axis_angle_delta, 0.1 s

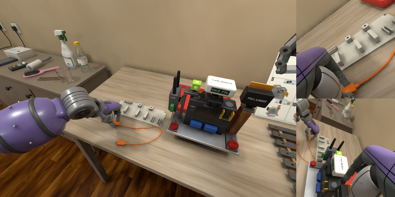R 393 -279 329, 1 0 -100, 77 64 1, 22, tips 15 21 124, 15 72 125, 6 43 74, -10 40 66. L 535 139 15, 1 -1 -100, -94 35 -1, 5, tips 15 -32 124, 16 -60 125, 6 -44 67, -10 -41 59. Base. Head 0 40. Camera 189 0 438, 77 0 -64, 0 -100 0

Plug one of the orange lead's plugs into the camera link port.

right position: 0.0 0.0 0.0; gripper: 2.2; thumb: 0.0 0.0 0.0; index: 0.0 0.0 0.0; middle: 0.0 0.0 0.0; ring: 0.0 0.0 0.0
left position: 0.0 -0.1 0.0; gripper: 0.0; thumb: 0.1 -0.7 -0.2; index: 0.1 0.6 -0.2; middle: 0.0 0.0 0.0; ring: 0.0 0.0 0.0
base: 0.0 0.0 0.0
